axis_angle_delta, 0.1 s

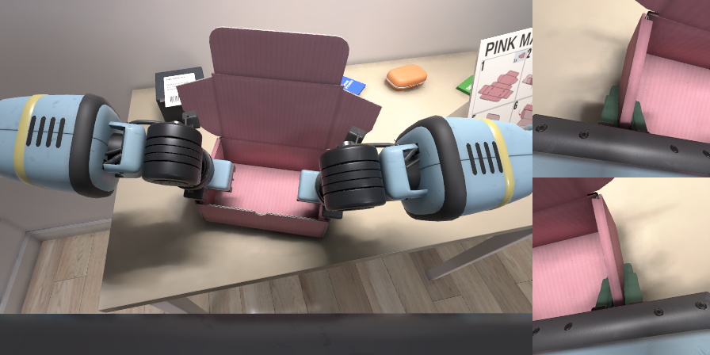R 450 -115 828, 42 -6 -91, -15 -99 0, 9. L 485 107 822, 40 -6 -91, -15 -99 0, 9. Base. Head 0 56. Camera 189 0 1276, 56 0 -83, 0 -100 0

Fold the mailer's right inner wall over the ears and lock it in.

right position: 0.2 -0.1 -1.8; rotation: 0.30 0.86 0.42 0.8; gripper: 0.8
left position: 0.2 0.2 -1.9; rotation: -0.18 -0.98 -0.11 0.7; gripper: 0.8
base: 0.0 0.0 0.0
head: 0.1 0.0
